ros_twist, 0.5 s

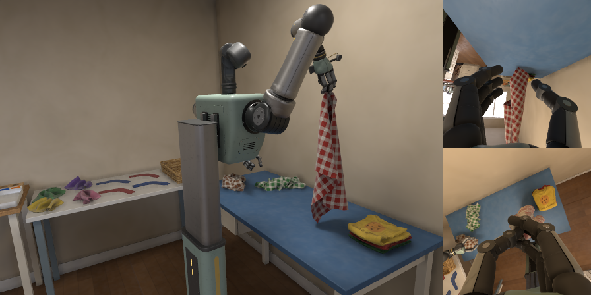R 482 -155 1523, 38 -1 -92, -34 -93 -13, 0, tips 0 2 140, 23 -6 141, 0 16 150, -23 -5 141. L 469 362 1061, -1 -75 -67, 100 0 0, 50, tips 0 34 145, 23 -33 147, 0 -33 147, -23 -33 147. Base. Camera -630 -1044 1559, 51 84 -21, 85 -53 -5

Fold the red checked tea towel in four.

right_twist: {linear: {x: -0.001, y: 0.004, z: -0.011}, angular: {x: 0.00, y: 0.02, z: 0.02}}
right_gripper: {position: 0.000}
right_thumb: {thumb_x: 0.000, thumb_y: 0.000, thumb_z: 0.000}
right_index: {index_x: 0.000, index_y: 0.000, index_z: 0.000}
right_middle: {middle_x: 0.000, middle_y: 0.000, middle_z: 0.000}
right_ring: {ring_x: 0.000, ring_y: 0.000, ring_z: 0.000}
left_twist: {linear: {x: 0.000, y: 0.000, z: 0.000}, angular: {x: 0.00, y: 0.00, z: 0.00}}
left_gripper: {position: 0.050}
left_thumb: {thumb_x: 0.000, thumb_y: 0.000, thumb_z: 0.000}
left_index: {index_x: 0.000, index_y: 0.000, index_z: 0.000}
left_middle: {middle_x: 0.000, middle_y: 0.000, middle_z: 0.000}
left_ring: {ring_x: 0.000, ring_y: 0.000, ring_z: 0.000}
cmd_vel: {linear: {x: 0.000, y: 0.000}, angular: {z: 0.000}}
